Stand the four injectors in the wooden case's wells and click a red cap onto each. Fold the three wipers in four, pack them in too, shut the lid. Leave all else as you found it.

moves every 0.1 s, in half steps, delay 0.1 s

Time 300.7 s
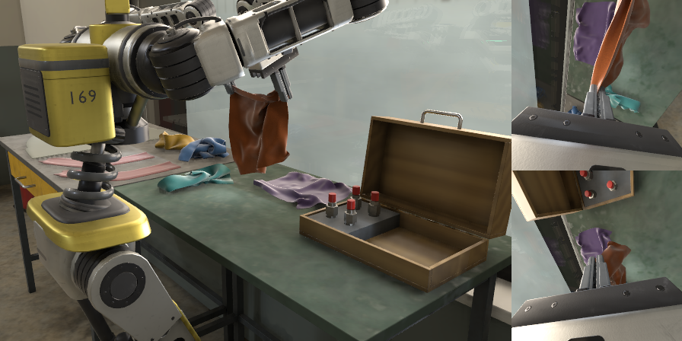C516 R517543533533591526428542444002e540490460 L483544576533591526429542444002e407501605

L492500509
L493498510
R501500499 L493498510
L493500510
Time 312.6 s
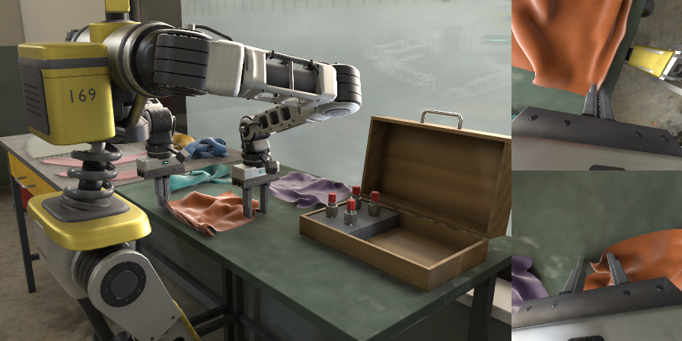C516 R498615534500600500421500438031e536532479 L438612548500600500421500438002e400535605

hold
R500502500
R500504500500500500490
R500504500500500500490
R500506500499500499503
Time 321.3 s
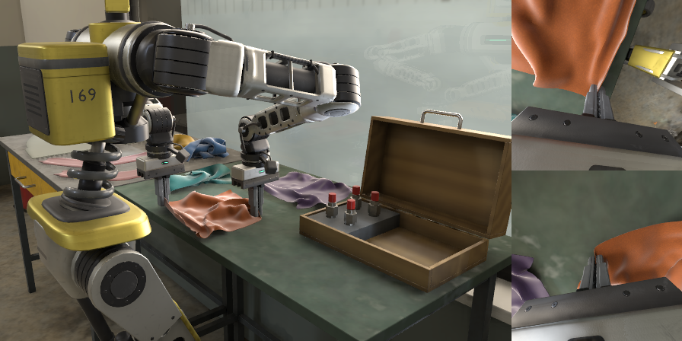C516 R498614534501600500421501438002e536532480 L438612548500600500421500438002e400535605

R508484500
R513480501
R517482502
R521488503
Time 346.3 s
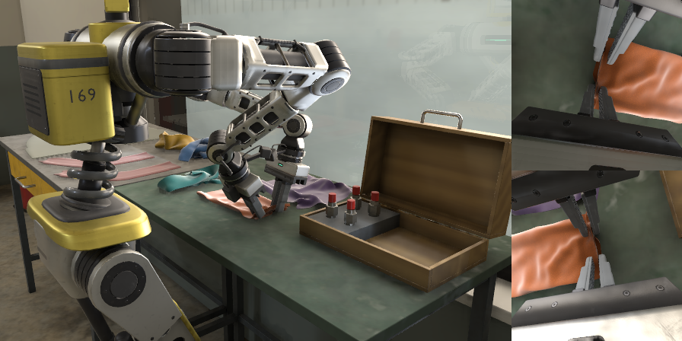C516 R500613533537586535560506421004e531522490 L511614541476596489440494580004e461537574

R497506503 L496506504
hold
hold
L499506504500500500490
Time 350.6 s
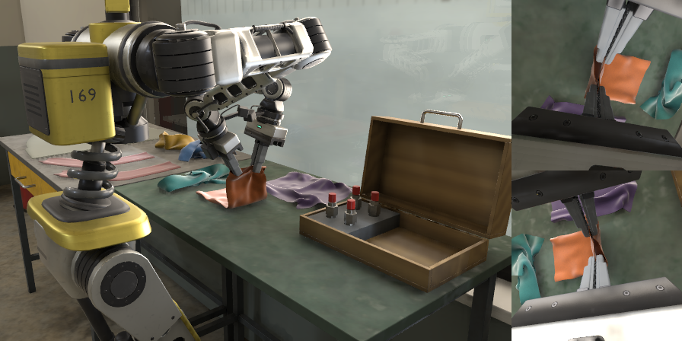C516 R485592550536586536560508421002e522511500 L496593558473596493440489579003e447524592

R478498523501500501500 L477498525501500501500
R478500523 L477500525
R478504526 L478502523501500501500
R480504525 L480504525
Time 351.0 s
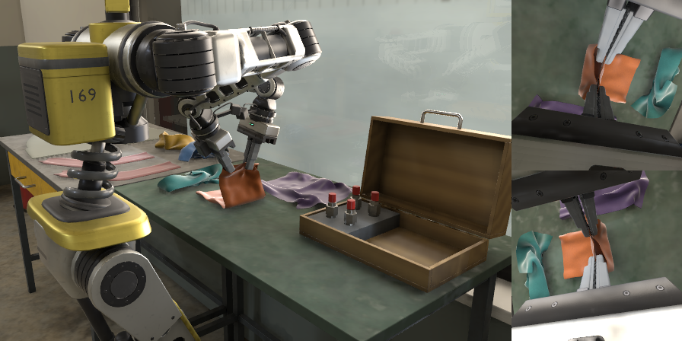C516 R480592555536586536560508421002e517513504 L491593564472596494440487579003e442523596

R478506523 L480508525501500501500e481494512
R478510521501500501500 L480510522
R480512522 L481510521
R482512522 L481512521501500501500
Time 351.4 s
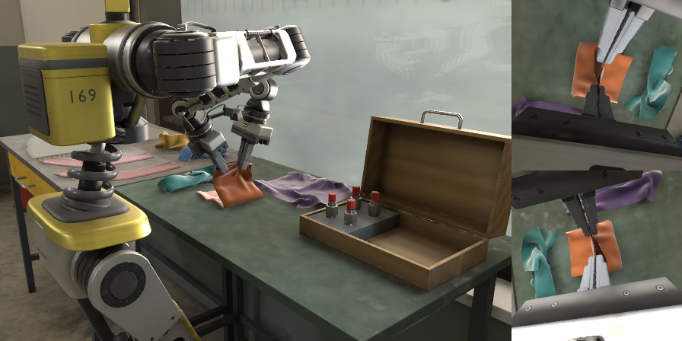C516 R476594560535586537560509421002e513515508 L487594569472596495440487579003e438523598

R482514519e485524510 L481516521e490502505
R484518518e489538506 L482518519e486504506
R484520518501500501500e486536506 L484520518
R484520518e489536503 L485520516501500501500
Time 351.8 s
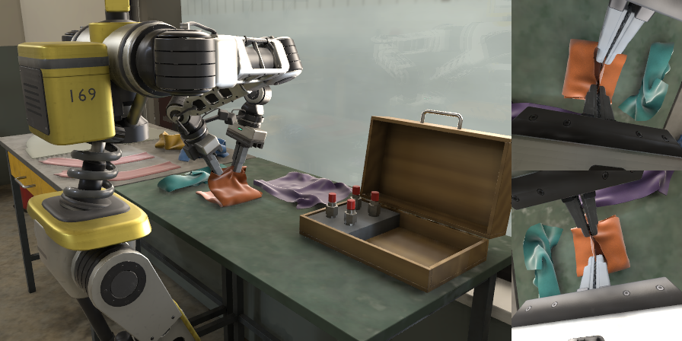C516 R472598564535586537560509421002e509522510 L483598573471596495440486579003e434524600

R486522515e493538499 L486520515
R489524512e487534502 L489524512501500501500
R489524512e487526502 L490526510
R490526510501500501500e490532499 L490526510
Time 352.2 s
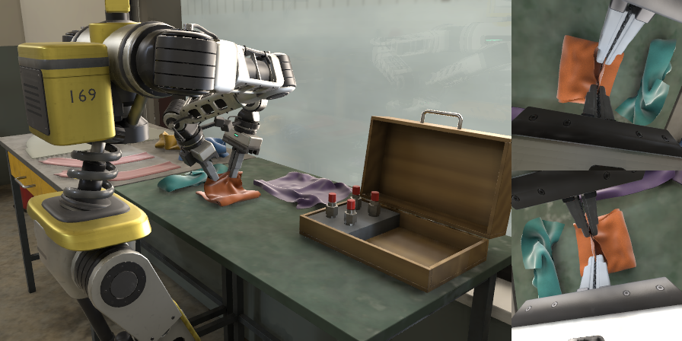C516 R469602567535586537560510421002e506529510 L480603576470595496440484578003e433526600

R493528507e495536493 L492526509503500500500
R495528506e495530493 L495528506
R497524503e494518497 L497526503
R496520502e497512497 L497520503
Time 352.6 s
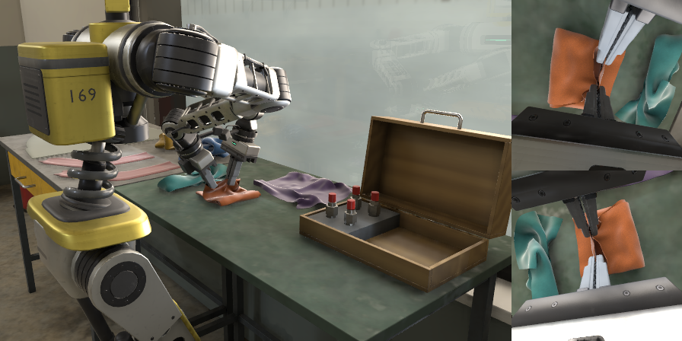C516 R468608569534586537560510421002e505536509 L479609577470595497440484578003e432529600

R499516501 L500514503501500501500
R499510501 L500510500
R500506500501500501500 L500506500
hold
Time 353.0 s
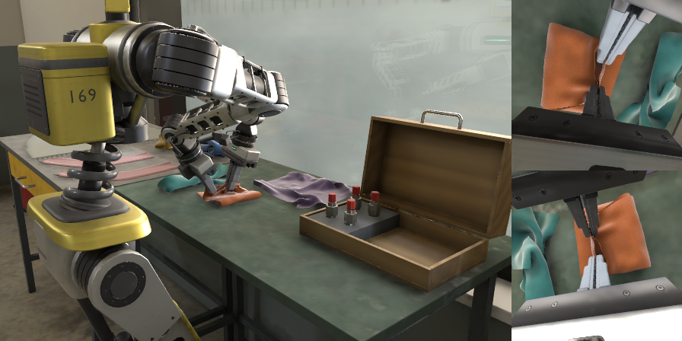C516 R468611569534586538560511421002e504537509 L479612577469595498440483578003e433530600

hold
hold
R503496503 L504496501
R507494504 L507492504
R509494505 L510492507
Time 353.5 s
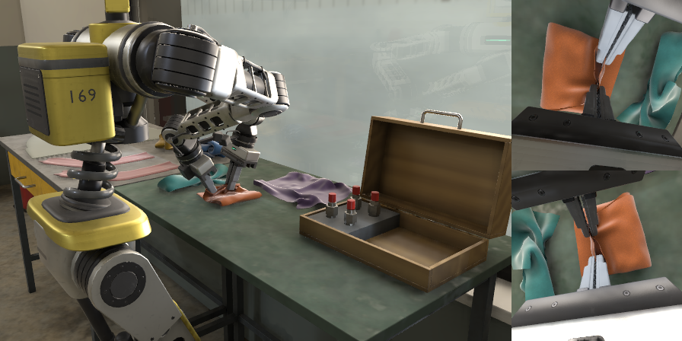C516 R469610569534586538560511421002e505537509 L479611578469595498440483578003e433530599

R507496507 L509494508
R509500508 L509498508
R509504508500500500514 L510502507500500500514
R506502503501500501507 L507502504500500500506
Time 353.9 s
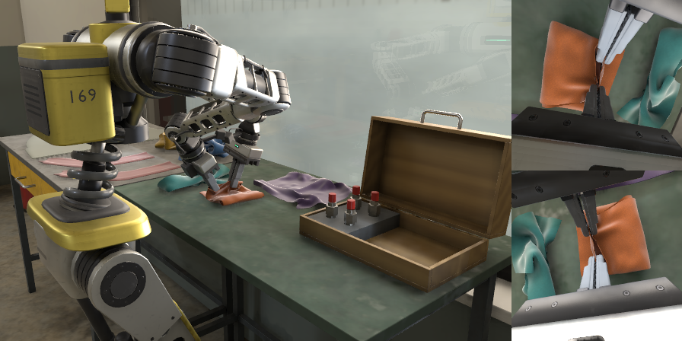C516 R470610571534586538560511421002e505536509 L481610579469595498440483578003e434530599

R500496500503500503513 L501498501500500500506
R499494501507500504500 L499496501501500501500
R499496504509500505500 L499496501
R496500507509500508500 L495500506501500501500
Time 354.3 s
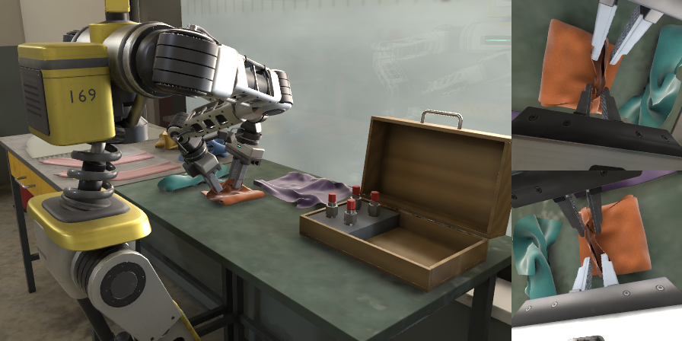C516 R471609571532585541560515421018e507536508 L482610580469595498440482578017e435529599

R492502512509500508500 L491502513503500503500
R488504513510500507500 L488504516
R488502516510500507500 L488504516501500501500
R486500515 L486502515
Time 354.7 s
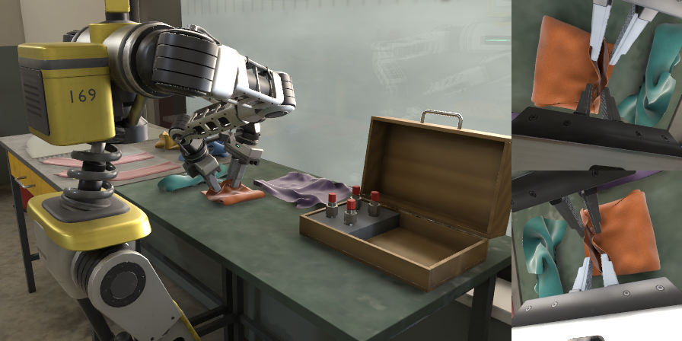C516 R469610574527584547559524423018e507538507 L480610582468595499440480578017e433529600

R489496515 L489496515
R488488513 L489488515
R489480512501500501504 L491478513500500500506
R495482506 L495474509
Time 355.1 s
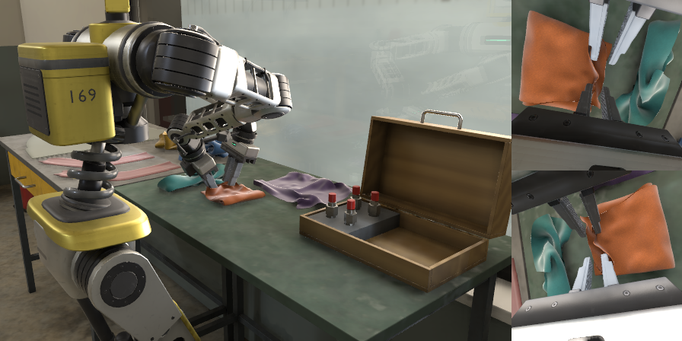C516 R466608577526584548558526423018e505537509 L477609586467595500440480578017e430528601

R499486501 L499470507
R501482499 L499464507
R503478497 L499458510501498499503
R503476497 L498462511501488496500
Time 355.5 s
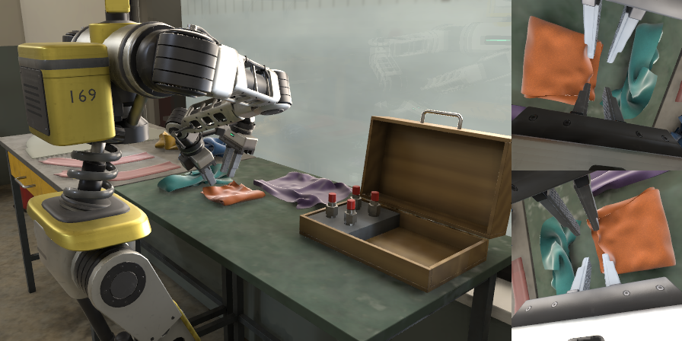C516 R466604577526583549558527423022e506535509 L477601588468595500440480578026e428524603

R501476496500498500503 L498472514500480492500e478480509
R503476494497500500500 L498478517501478490500
R503480491494500500505 L496482519501476490504
R504486490492500500500 L495482517501476490500
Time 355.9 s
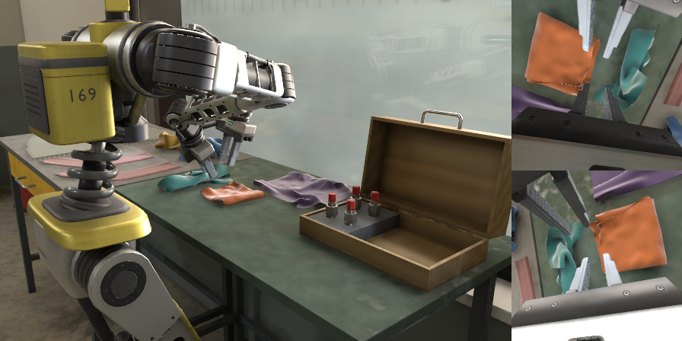C516 R466599576526584548558526423028e508532509 L476595591474596496429483568030e422521605

R505490488492500500500 L495482517501478490503
R508492486492500500500 L498482517501478490500
R508492486490502502505 L498482517501476490500
R508492486490502502500 L496480519501476490500
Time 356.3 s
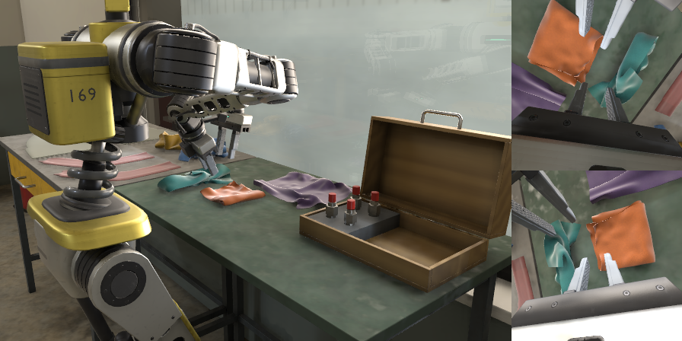C516 R468597573525587542558521421033e510530508 L475591595482598493417489554033e415519606

R505492486490500502503 L496480519501478490504
R506494484489500500500 L496482519501478490500
R508494486489500500500 L496482519501476490500
R508492486490500502500 L495482517501476490500
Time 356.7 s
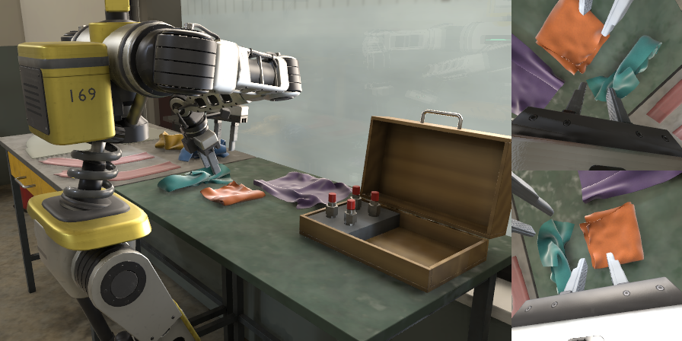C516 R469595570524591535558515420036e511528507 L475587599491599492408495539037e408518607

R508492486490500502505 L495484514501478490500
R507492487490502502500 L493486510501478496500
R507492487490502502503 L493488507503476500505
R508492486489500500500 L492490503503474500500
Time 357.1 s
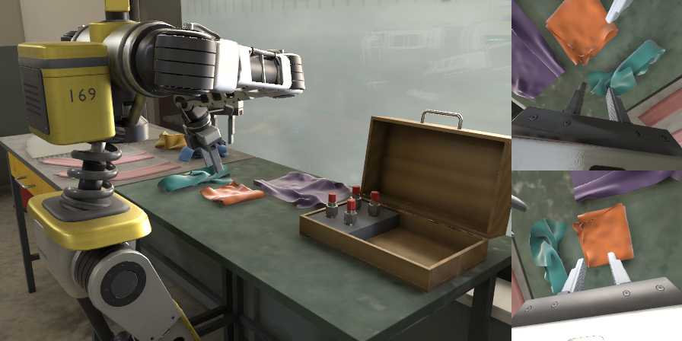C516 R471593566523593527557510418044e513527507 L473583602498600492402500519042e403517607

R506492484489500500500 L489492503503474500500
R508494486490500502500 L489492503501476501500e489490500
R508494486490500502505e508502494 L490492502501476501500
R507496490490502502500 L490492502503474500500
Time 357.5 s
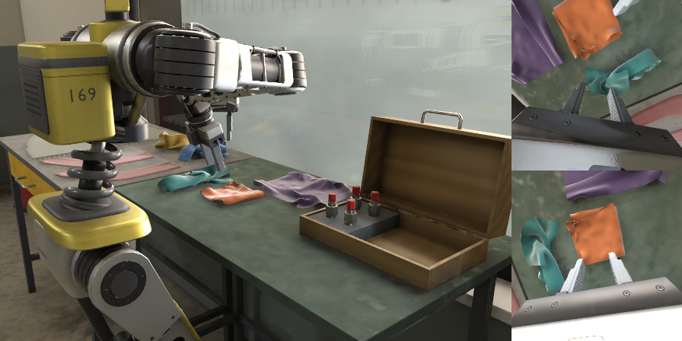C516 R472591563522595521557505418049e514526506 L471582602499600493400499502042e400516607

R507496493490502502503 L489492503504474501503
R508496497492498503500 L489490503501476501500
R508500500493496505503 L490492502501476501494
R509502503493498507500 L490492502503476500500
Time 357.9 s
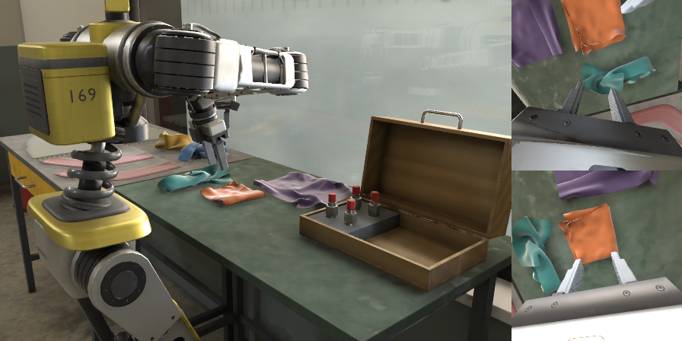C516 R474591562520597514557500418055e515526505 L469580603500600495401499483045e397515607

R507504504493498507503 L490492502503476500500
R507504507493496507500 L489490503501474501500e489488498
R507504510496496507503 L489490503501474501500
R510504510496496507500 L490490502503476500500
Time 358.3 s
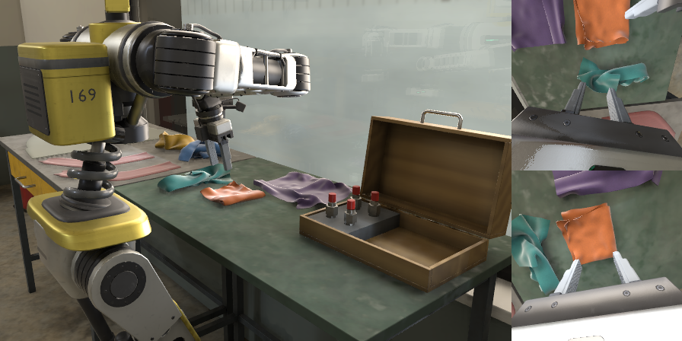C516 R476592563514599510559499419061e516528505 L467578603500600497407499464039e394514607

R509504508495496509500 L490492502503476500500
R506506508495496506500 L492494503501478501500
R505506507496498504500 L493494502501482501500
R504504504496498504500 L494494500501488501500
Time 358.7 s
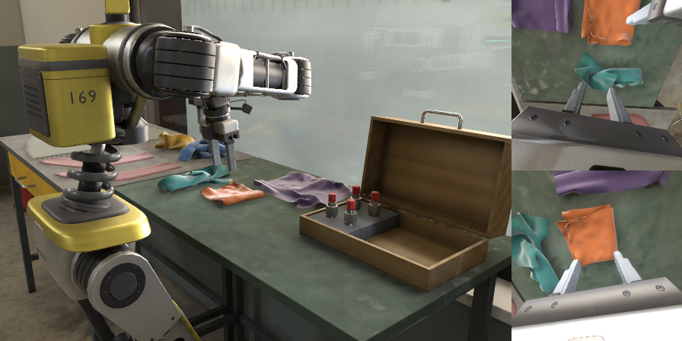C516 R477593565509599507561500421061e516529504 L465576604500600499414500449039e392513607

R503502503497498503506 L496496502501492501500
R503500503
R500500500500500500497 L499500501500498500500
hold
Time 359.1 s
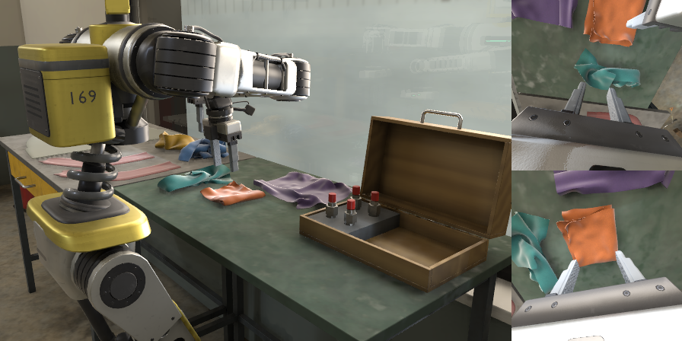C516 R478593566507600505562499422067e515529505 L464575604500600500417500444039e392513607

R500500500
hold
hold
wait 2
R502506504499500501500
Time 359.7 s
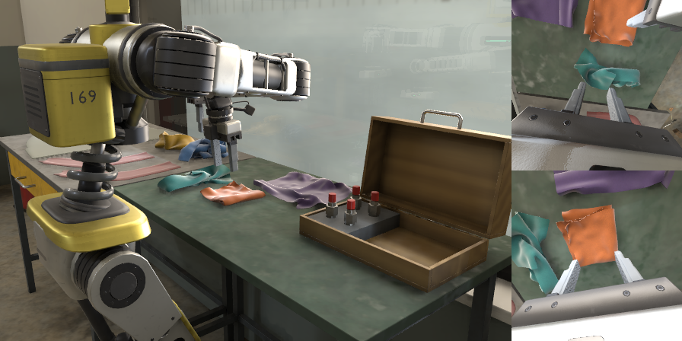C516 R478593566507600505562499422064e515529505 L464575604500600500417500444039e392513606

R502514507499500504500
R503524511497500506500
R506530514495500506500
R505536515495502506500
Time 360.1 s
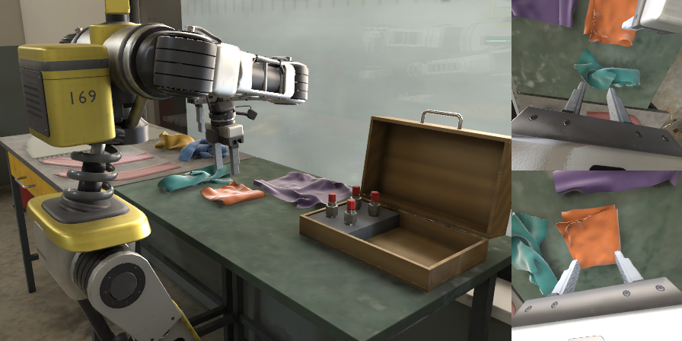C516 R479598568503600502562500422064e513532505 L464575604500600500417500444039e392513606

R505538515496502507500
R505542513497500506500
R506542508
R502538504
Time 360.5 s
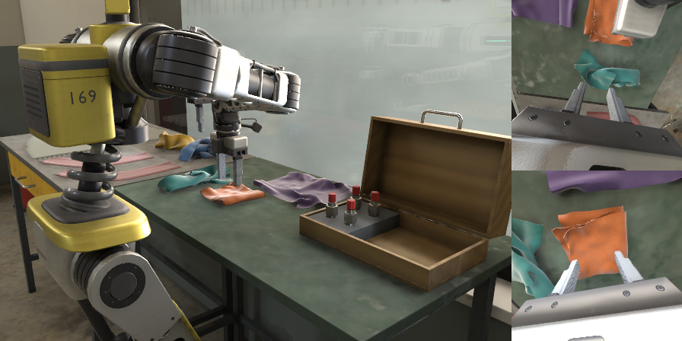C516 R480607571500600500562500421064e510537506 L464576604500600500417500444039e392513606

R501532501
R501524501
R500516503
hold
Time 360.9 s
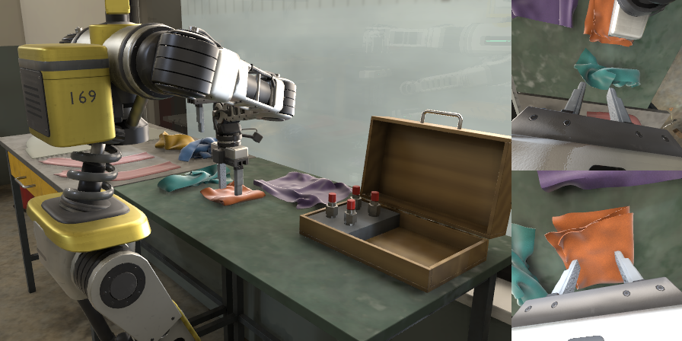C516 R480612571500600500562500421064e508540507 L464575604500600500417500444039e392513606

R500502500
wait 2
R500500500
R500502500
R500504500
R500506500
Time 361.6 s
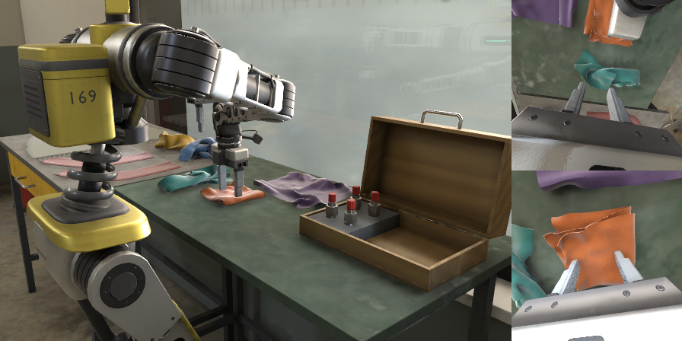C516 R480613571500600500562500421064e508540507 L464575604500600500417500444039e392513606

R500506500500500500494
hold
R500502500
R500502500
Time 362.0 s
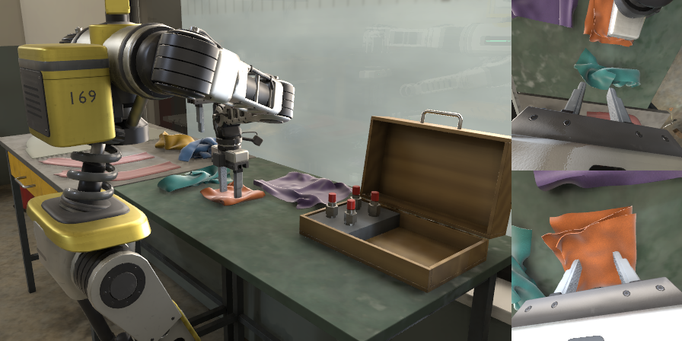C516 R480614571500600500562500421058e507540507 L464576604500600500417500444039e392513606

R500504500
hold
R500504500
hold
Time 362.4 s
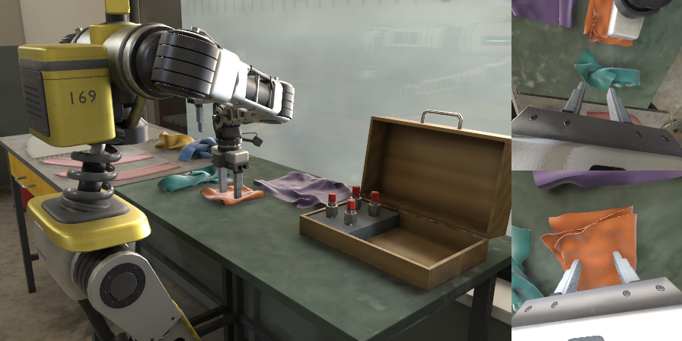C516 R480614571500600500562500421058e507541507 L464575604500600500417500444039e392513606

hold
R500504500
hold
hold
R500506500
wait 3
R500504497
hold
R500504500
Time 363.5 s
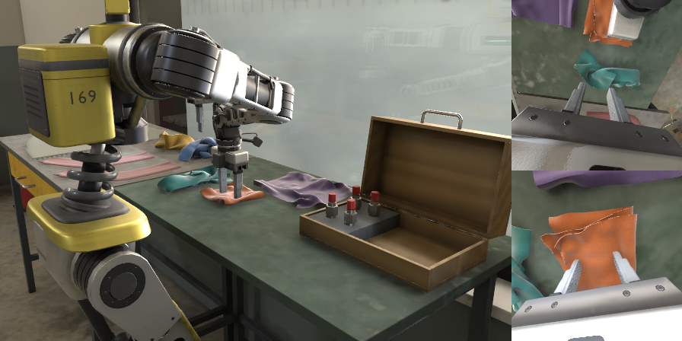C516 R480614571500600501562501421058e507541507 L464576604500600500417500444039e392513606

hold
hold
R500506500
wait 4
R500504497
hold
hold
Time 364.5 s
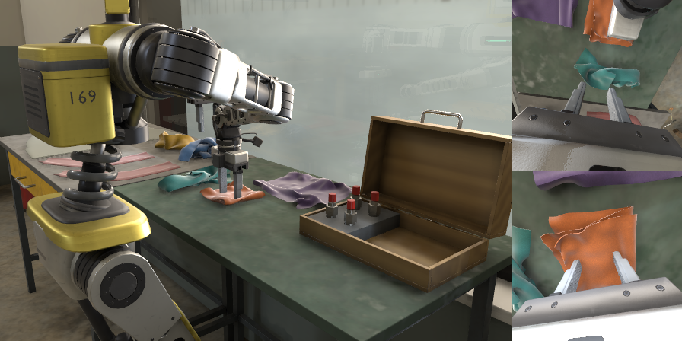C516 R480614571500600501562501421058e507541507 L464575604500600500417500444039e392513606

R500506500
hold
hold
hold
R501504499
hold
hold
hold
hold
R501506499
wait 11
R501506499499500499490
R501506499499500499490
hold
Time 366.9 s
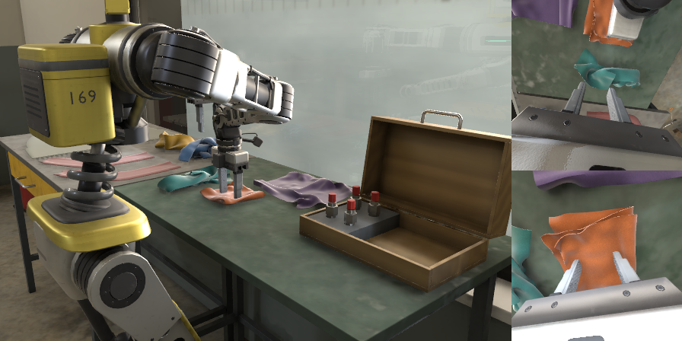C516 R480614571500600500562500421049e507541507 L464575604500600500417500444039e392513606

R501506499500500500500
R501504499500500500494
hold
R501506499
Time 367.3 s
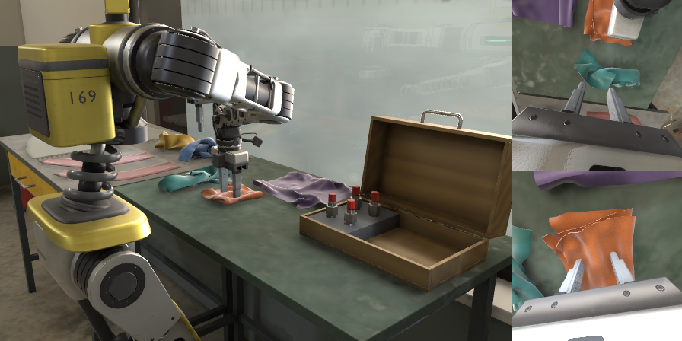C516 R480614571500600501562501421043e507541507 L464575604500600500417500444039e392513606

hold
R500506497499500499493
hold
R501506499500500500492
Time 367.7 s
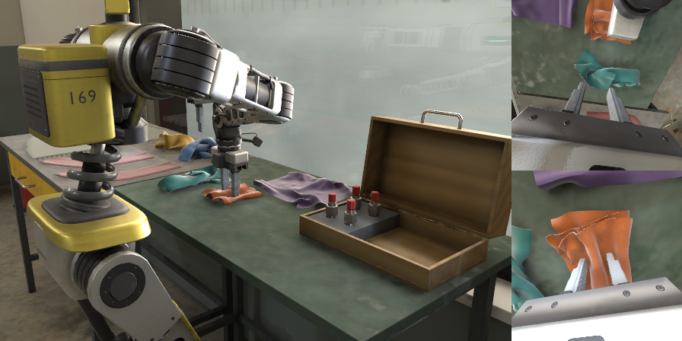C516 R480614571500600501562500421036e507541507 L464575604500600500417500444039e392513606

hold
R501506499497500500493
hold
R501508499500500500492
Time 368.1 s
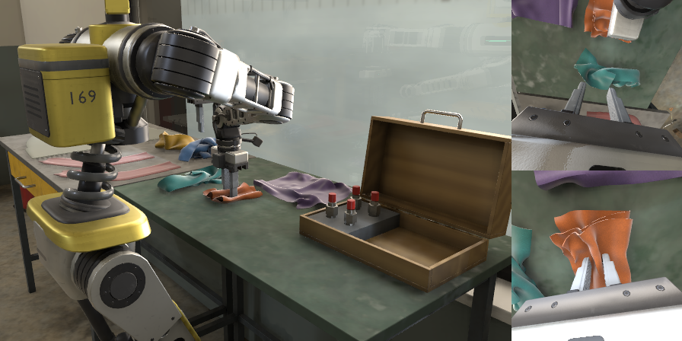C516 R480614571500600500562500421022e507541507 L464575604500600500417500444039e392513606

R503506497500500500500
R501506496499500499495
hold
hold
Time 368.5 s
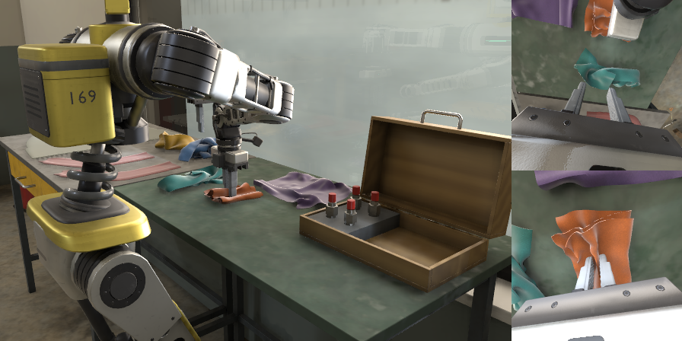C516 R480614571500600501562501421012e507541507 L464575604500600500417500444039e392513607

hold
R501508499499500501494
hold
hold
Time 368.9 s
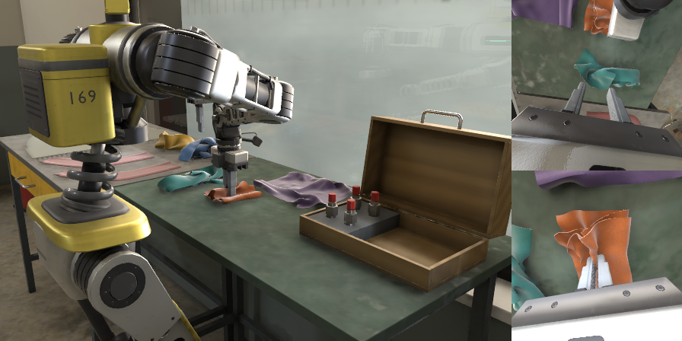C516 R480614571499600501562501421007e507541507 L464575604500600500417500444039e392513606

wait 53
R501498499
R503494497
R504484496
R504472496500502500500
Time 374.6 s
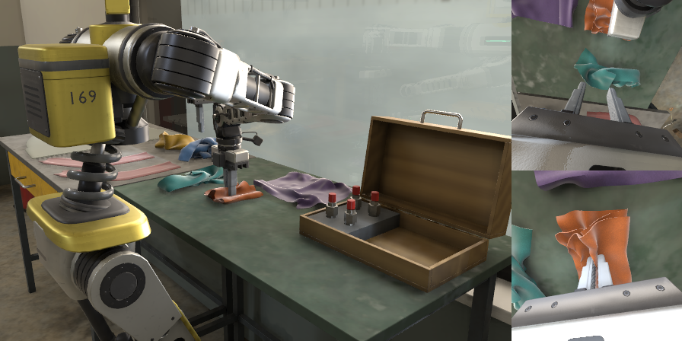C516 R480612571499600500562501421007e508540506 L464576604500600500417500444039e392513606

R504466496499504499500
R507464493499506499500
R510462493500508500500
R510464490500510500500
